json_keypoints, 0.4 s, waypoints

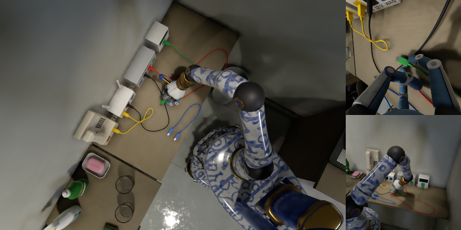R 533 98 30, 10 61 -79, -12 -78 -62, 31, tips 0 29 102, 18 10 147, -18 11 146. Base. Camera 332 203 1360, 9 -7 -99, -64 -77 -1
{"arm": {"points": [521.6, 25.2, 124.3, 536.4, 118.1, 45.5, 530.3, 78.1, 14.0], "thumb": [0.0, 28.7, 101.9], "index": [18.4, 10.5, 146.5], "middle": [-18.2, 10.6, 146.5]}, "base": [0.0, 0.0, 0.000]}

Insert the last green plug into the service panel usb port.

{"arm": {"points": [531.5, 7.9, 117.8, 533.5, 106.7, 45.1, 532.8, 68.4, 11.1], "thumb": [0.0, 28.8, 102.8], "index": [18.7, 10.5, 147.2], "middle": [-18.2, 10.7, 146.4]}}
